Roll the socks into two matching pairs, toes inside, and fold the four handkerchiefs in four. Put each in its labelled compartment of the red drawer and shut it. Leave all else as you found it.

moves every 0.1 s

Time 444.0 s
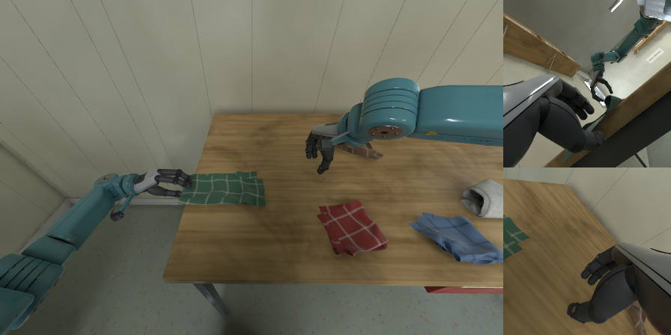C545 R540581338500600500485500599044t515517624i521576626m505576625e608525280 L448606336588547502453588498033t515477624i521429625m504429625e398589270 E500545

Lt500499500i500501500
Lt500493499i500506499m500502500
Lt500497500i500504500m500504500
L500499500t500490498i500506499m500504499
Lt500501500i500500501m500501500
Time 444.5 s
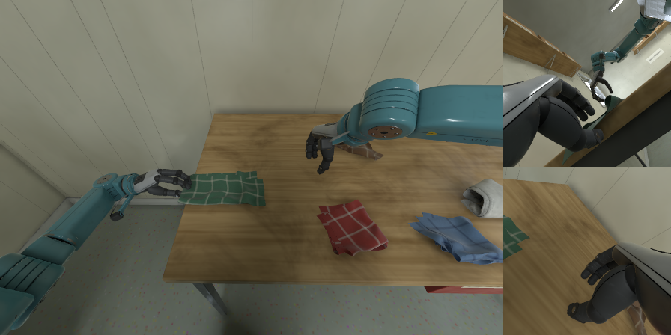C545 R540581338500600500485500599044t515517624i521576626m505576625e608525280 L448606336588547502453588498023t515471624i521434625m504433625e398589270 E500545

Lt500494499i500504499m500502499
Lt500502501i500500501m500501500
Lt500500501i500502499m500501500
Lt500493499i500506499m500503500
Lt500501500i500501500m500499501
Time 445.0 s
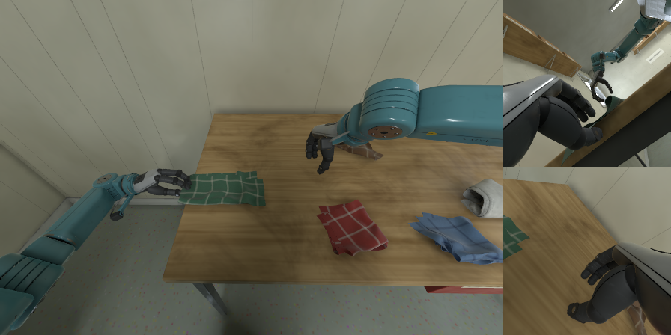C545 R540581338500600500485500599044t515517624i521576626m505576625e608525280 L448606336588547502453588498018t515469624i521437625m504434625e398589270 E500545

Lt500501501m500501501
Lt500502500
Lt501493498i500504499m500503499
L501499500t500498500i500502500m500504500
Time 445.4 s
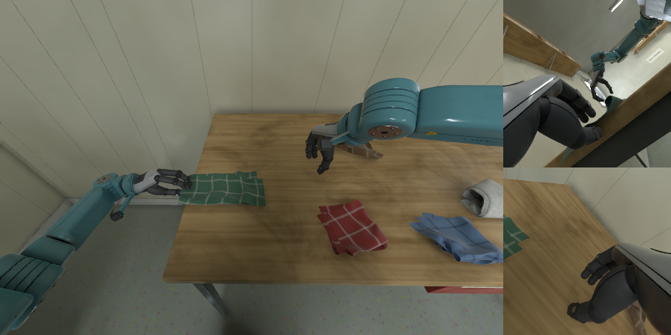C545 R540581338500600500485500599044t515517624i521576626m505576625e608525280 L448606336588547502453588498016t516467623i521438625m504436625e398589270 E500545

Lt500492498i500505499m500503499
Lt499503502i500499501m500501501
Lt500496499i500503499m500502499
Lt501488496i500509497m500506498
